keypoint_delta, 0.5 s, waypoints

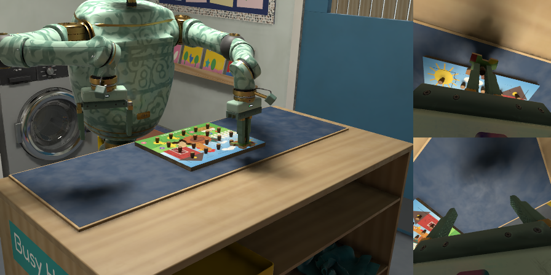R -253 421 1193, 0 100 0, -94 0 -33, 110. L 125 485 1358, 3 100 -3, -69 0 -72, 11. Base. Camera 560, 1 34 94, 100 -3 0

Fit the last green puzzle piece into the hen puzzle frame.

R500500500 L416491539496500520492499478 B500500500
